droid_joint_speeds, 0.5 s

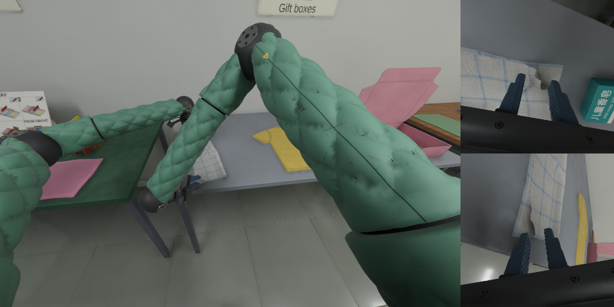R joints 113 -11 -130 116 70 -100 71, 609 106 34, 72 -51 -47, 39 -27 88, 22. L joints 85 36 -87 90 85 -89 154, 865 153 63, 0 0 -100, 98 18 0, 35. Torso joints 576. Base. Camera 150 -2 547, 78 -6 -63, -8 -100 0

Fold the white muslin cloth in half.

[-0.03, 0.01, -0.04, -0.02, -0.03, 0.02, 0.00, 0.80, -0.03, 0.00, -0.02, -0.01, -0.02, 0.04, 0.00, 0.68, 0.007, 0.000, 0.000, 0.000]
